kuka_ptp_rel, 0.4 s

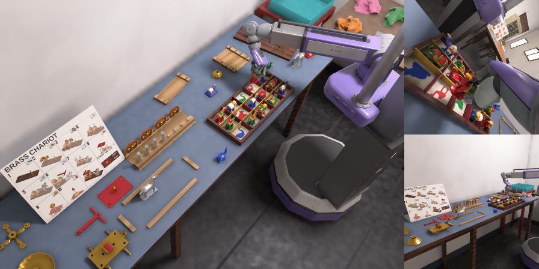R joints -38 85 126 31 -113 -158, 405 393 131, -9 31 -95, -97 -25 1, 16, tips 15 31 122, 23 62 123, 6 63 123, -8 29 72, -16 30 63. Torso joints 682. Base. Camera -484 1370 1405, 46 -35 -82, -54 -84 5

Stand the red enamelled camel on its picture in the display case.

PTP_REL {A1 -0.03, A2 -5.32, A3 17.9, A4 -0.54, A5 2.64, A6 -1.62}
GRIP(2.0)
